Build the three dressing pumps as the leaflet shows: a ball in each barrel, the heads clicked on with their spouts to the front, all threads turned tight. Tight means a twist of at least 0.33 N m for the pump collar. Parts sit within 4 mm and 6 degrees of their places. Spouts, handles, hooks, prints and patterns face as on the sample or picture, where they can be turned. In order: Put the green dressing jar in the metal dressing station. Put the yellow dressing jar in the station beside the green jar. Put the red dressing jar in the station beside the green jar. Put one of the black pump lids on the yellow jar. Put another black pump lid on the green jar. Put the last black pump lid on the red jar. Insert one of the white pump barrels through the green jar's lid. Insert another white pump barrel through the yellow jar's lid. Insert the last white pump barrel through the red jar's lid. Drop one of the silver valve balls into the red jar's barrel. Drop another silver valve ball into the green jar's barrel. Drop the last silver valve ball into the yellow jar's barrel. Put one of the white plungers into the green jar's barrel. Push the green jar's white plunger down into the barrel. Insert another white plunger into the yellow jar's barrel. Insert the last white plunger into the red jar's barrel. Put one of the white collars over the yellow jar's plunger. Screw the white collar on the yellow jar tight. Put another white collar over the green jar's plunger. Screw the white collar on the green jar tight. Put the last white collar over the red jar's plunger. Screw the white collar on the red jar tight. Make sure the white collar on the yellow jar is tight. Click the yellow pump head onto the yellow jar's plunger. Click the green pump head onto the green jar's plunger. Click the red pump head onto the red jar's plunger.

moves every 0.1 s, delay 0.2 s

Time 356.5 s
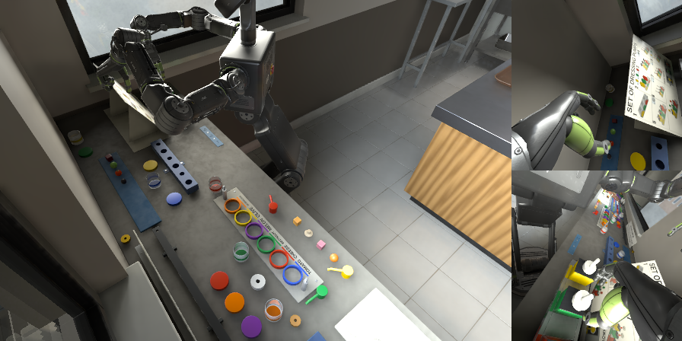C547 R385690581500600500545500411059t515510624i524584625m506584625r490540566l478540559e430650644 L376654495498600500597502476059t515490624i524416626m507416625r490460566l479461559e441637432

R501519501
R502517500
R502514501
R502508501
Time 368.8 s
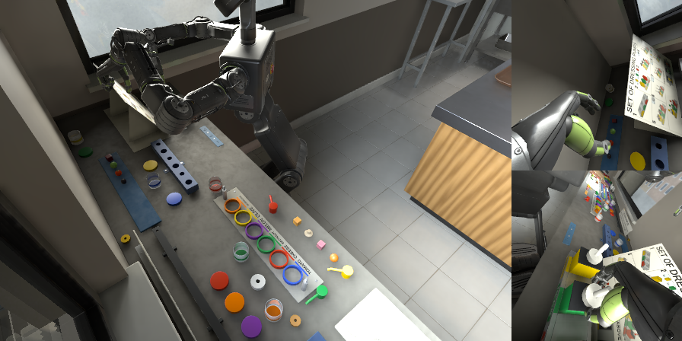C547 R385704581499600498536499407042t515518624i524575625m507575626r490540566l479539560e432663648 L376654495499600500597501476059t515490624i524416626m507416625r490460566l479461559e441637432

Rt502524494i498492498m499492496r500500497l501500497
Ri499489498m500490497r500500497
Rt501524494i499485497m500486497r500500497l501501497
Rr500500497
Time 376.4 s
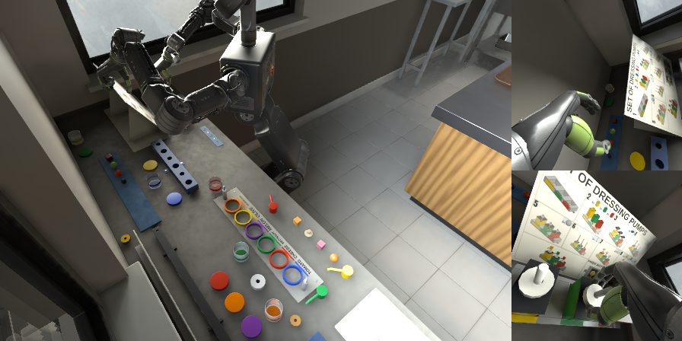C547 R386704580498600502403499475039t515521624i524574625m506576625r490543556l478542551e439645657 L376654495499600500597501476059t515490624i524416626m507416625r490460566l479461559e441637432

R501501501501554500500
R501500501501553500500e480502454
R501501501501553500500e485492451
R502501501501553500500e491480450
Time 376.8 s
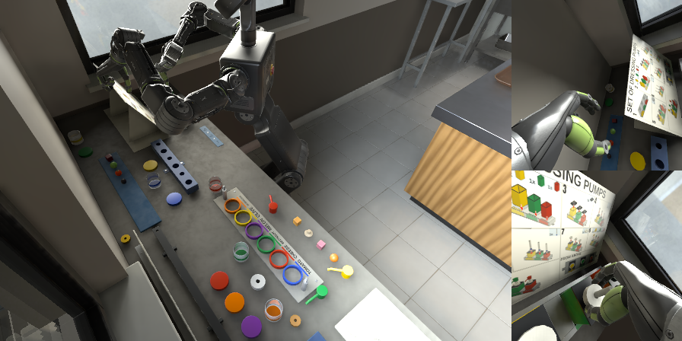C547 R385705580500600501413499550039t516521624i524574625m506575625r490543556l478542551e429644639 L376654495499600500597501476059t515490624i524416626m507416625r490460566l479461559e441637432

R502500501501551500500e494488457
R502500500500542500500e492514472
R502500501500530500500t500515497i499493499m500491498e493524486
R502499502500516500500t500504500i500498500m500497500
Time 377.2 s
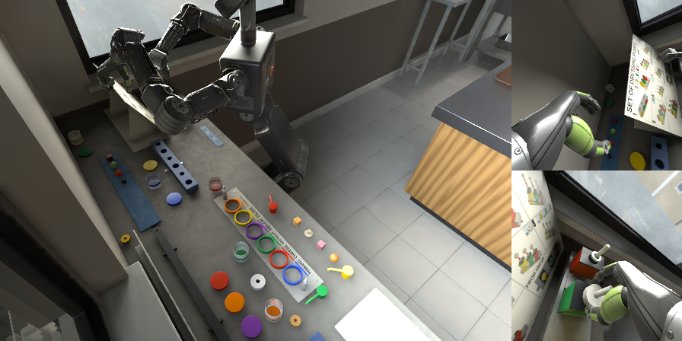C547 R385705580501600502474499597039t516521624i524574625m506575625r490543556l478542551e424639620 L376654495499600500597501476059t515490624i524416626m507416625r490460566l479461559e441637432

R502499501500503500500t500499500i500501500m500501500
R502499500499488499500t500497500i500503500m500503500
R502499500499475499500t500495500i500506500m500505500e503490510
R502499500500463500500t499490500i499509500m500509500r500500503l500498504
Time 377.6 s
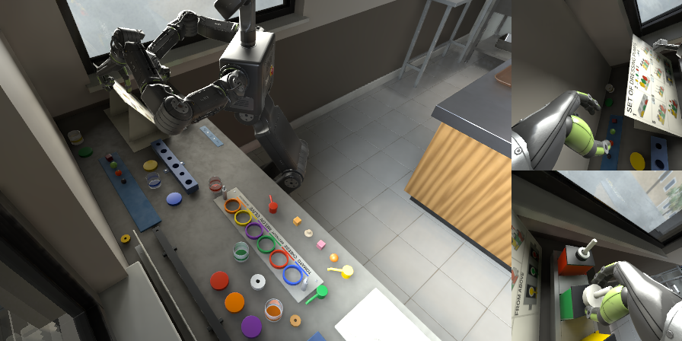C547 R385705580502600501501499600041t515519625i524574626m506576626r490543556l478542551e423645617 L376654495499600500597501476059t515490624i524416626m507416625r490460566l479461559e441637433

R502499501500454500500t499493500i500507500m500506500r500498506l500499503e509484526
R503499501500450499500i500503500m500502500r500496505l501498506
R503498502500450499500r500498505l501499504
R503498501499451499500r500501503l501499504e516494540
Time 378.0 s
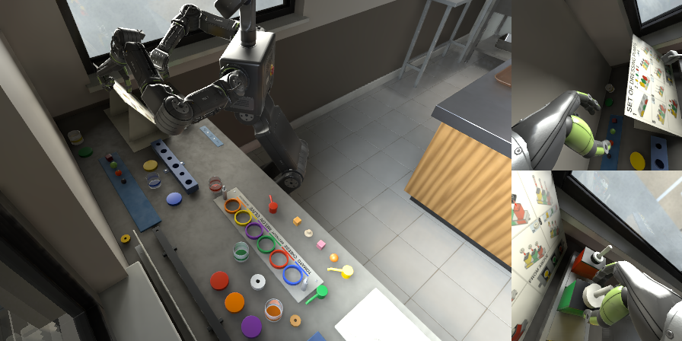C547 R385705579501600502451499587058t515511625i524583626m506584626r490542559l478540554e425639625 L376654495499600500597501476059t515490624i524416626m507416625r490460566l479461559e441637432

R502499501499451499500m500499499r500501503
R502499501499450500500t500501500r500500502
R502500502499451500500l500500501e522506540
R502499502499453500500r500499501
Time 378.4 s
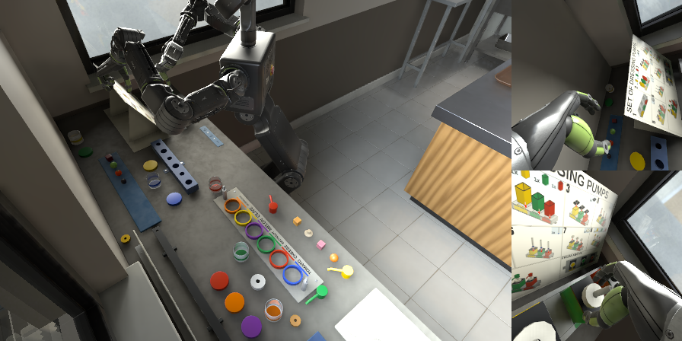C547 R385705580500600502404500530059t515510624i524583626m506583626r490541564l479539559e432637642 L376654495499600500597501476059t515490624i524416626m507416625r490460566l479461559e441637433

R502499502499456499500
R501499502499460499500
R500499502499464500500
R500499502499467500500
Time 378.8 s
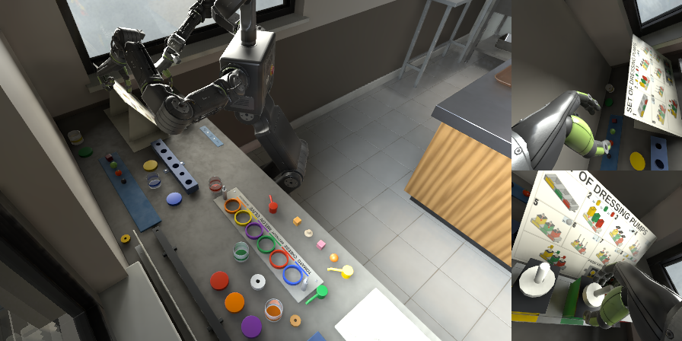C547 R386705580499600502409500459058t515510624i524583626m506583625r490540566l479539560e441640657 L376654495499600500597501476059t515490624i524416626m507416625r490460566l479461559e441637432

R500499502500469500500
R501499501500471500500
R501499501500481500500
hold
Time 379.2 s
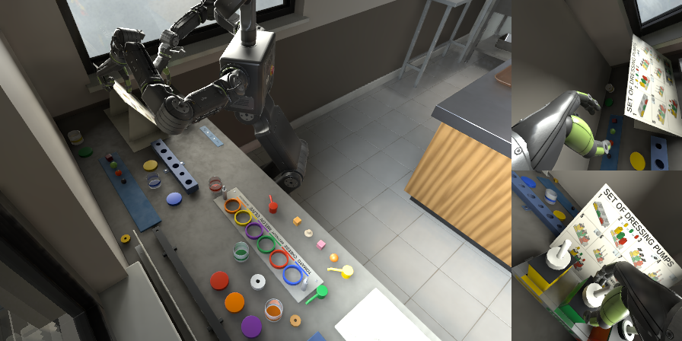C547 R386704581498600501440499420058t515510624i524583626m506583625r490540566l479539560e443644661 L376654495499600500597501476059t515490624i524416626m507416625r490460566l479461559e441637432

hold
hold
hold
hold
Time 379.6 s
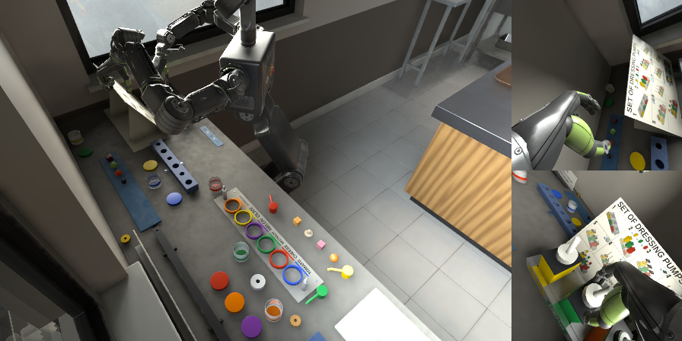C547 R385704581498600500454499411058t515510624i524583626m506583625r490540566l479539560e443648661 L376654495499600500597501476059t515490624i524416626m507416625r490460566l479461559e441637432

hold
R500500501499500500500t500512500i500488500m500488500
R499500501498499499500
Rt500511500i500488500m500488500
R501499501500500500500t500500499i499498500m500500499
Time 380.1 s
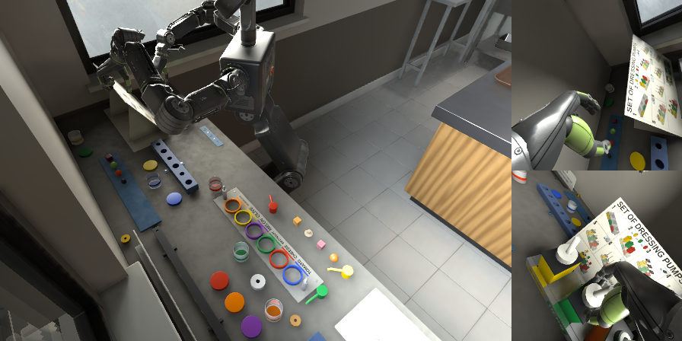C547 R385705581498600500454499411046t515516625i524577626m506577625r490540566l479539560e443648661 L376654495499600500597501476059t515490624i524416626m507416625r490460566l479461559e441637432

Rt501517497i498491498m500493498r500500499l500500499
Rt503534489i498483495m499485494r500500497l501500497
Rt505544483i498477493m499479492
R501499501500502500500r500500497l501501497
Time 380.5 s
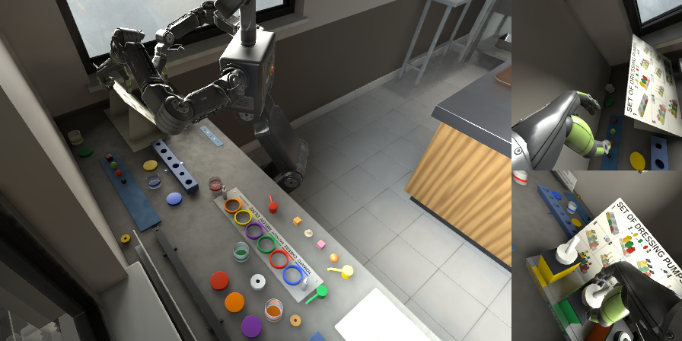C547 R385705581499600499455499411040t515518624i524574626m506574625r490540565l479539559e442649661 L376654495499600500597501476059t515490624i524416626m507416625r490460566l479461559e441637432

R501499501500511500500t505544483i497476493m500478492r500500497l501500497e502490500
R501499501500520501500t504540485i497477494m500479493l500500498
R502499501500527501500t503532490i497482496m499483495r500500497l500500498
R503500501500532500500t503525494i498486497m499487497l500500498e500489497
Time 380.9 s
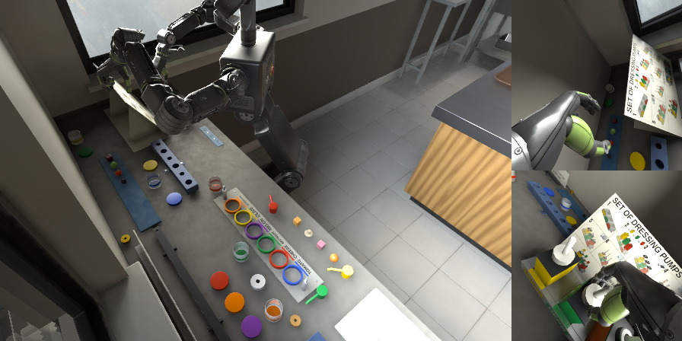C547 R385705581499600499445499417038t514520624i525573626m507574625r490540561l479539555e443647661 L376654495499600500597501476059t515490624i524416626m507416625r490460566l479461559e441637432

R503500501500535500500t504521495i498488497m499488497r500501497l500501498e495505496
R502500501500540500500t504520495l500501498
R501500501500544500500t504522494i498487497
R502499501500546501500t503527493i498484497m499485496r500501499l500501499
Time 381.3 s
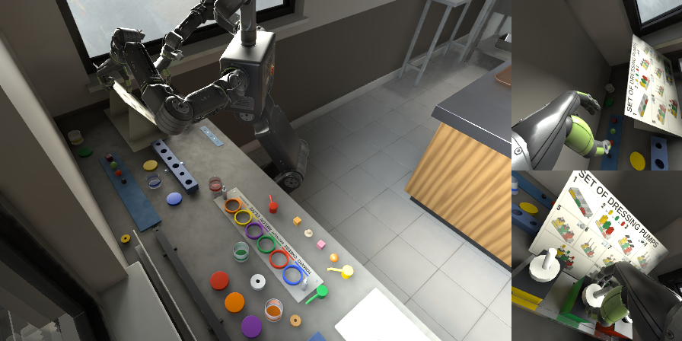C547 R385705581498600500412499452039t514520624i524573626m506575625r490540558l479540553e443643660 L376654495499600500597501476059t515490624i524416626m507416625r490460566l479461559e441637432

R503499500501546501500t504536488i497479495m499481494
R503500499501545500500t504538487i497478494m499480493r499501499l500501499
R502500500500542500500i497479494m500481493r499501499e480495461
R502500500500534500500t503537487i498480494e486492467
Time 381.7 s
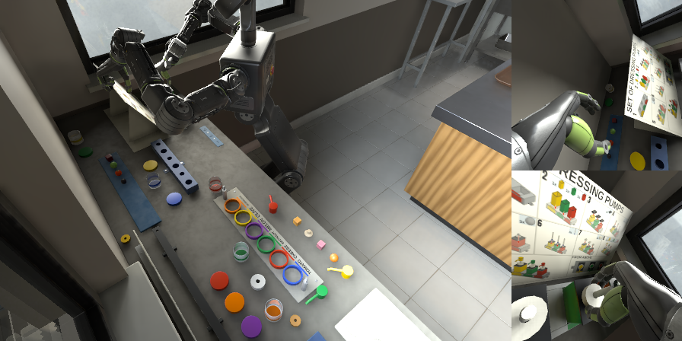C547 R386705581498600501402498518039t515520624i524573626m506574625r490541557l478541552e435642650 L376654495499600500597501476059t515490624i524416626m507416625r490460566l479461559e441637432

R503499501500524500500t503535489i498481495m500483494r500502499
R503499501500512500500t503530491i498484496m499485495
hold
Rt503528492i498485496m499486495
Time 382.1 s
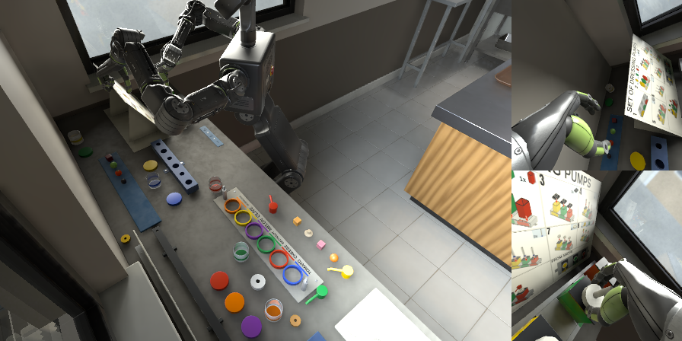C547 R386705580499600501419498559039t514519624i525572626m507574625r490543556l478542551e429640637 L376654495499600500597501476059t515490624i524416626m507416625r490460566l479461559e441637432

Rt503526493i498486497m500487496
Rt503528492i498485496m500486495
hold
Rt503529492
Rt503524494i498487497m500488496
Rt503523495
hold
Rt503525494
R501500501500508500500t503532491i498484496m499485495
R501500502500529500500t504536488i497481495m499483494e491503477
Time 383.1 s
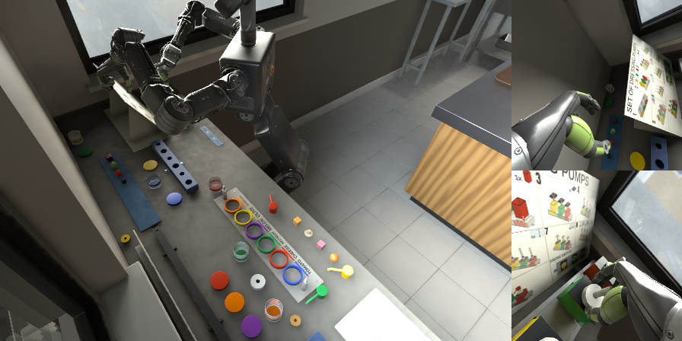C547 R386705580499600502420498560039t515519624i524573625m507574625r490543556l478542551e428641636 L376654495499600500597501476059t515490624i524416626m507416625r490460566l479461559e441637432

R502499502500538501500t504539486i497480494m499481493e490500469
R502499501501523501500t505538487
R502499502501507500500
Rt508536488i497481495
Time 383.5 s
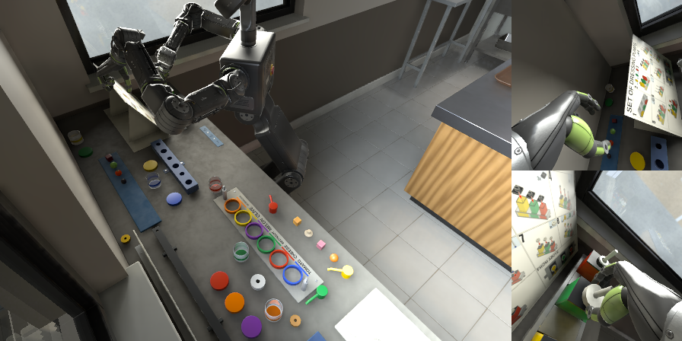C547 R386705580500600501444499583038t513520624i524573625m506574625r490543556l478542551e426641629 L376654495499600500597501476059t515490624i524416626m507416625r490460566l479461559e441637432

Rt508535489i497483496m500482494
Rt508533490m500483494
Ri497484496
Rt507531491i498485496m499485495
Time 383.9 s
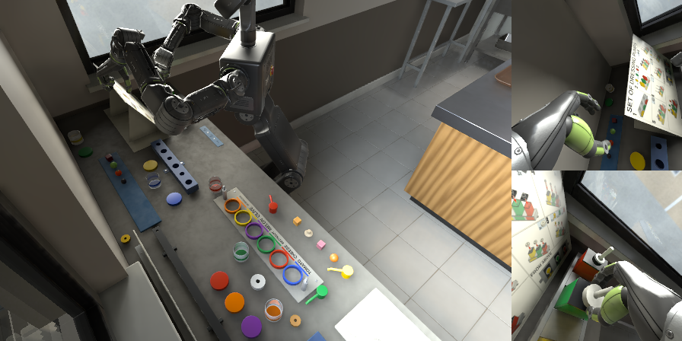C547 R386705580500600502449499586038t513519624i524572625m506574625r490543556l478542551e425641628 L376654495499600500597501476059t515490624i524416626m507416625r490460566l479461559e441637432

Rt507530491
Rt507529492
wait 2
R502500502500512500500e499491487
R502500503500522501500e499486479
R502500503500517501500t508530491
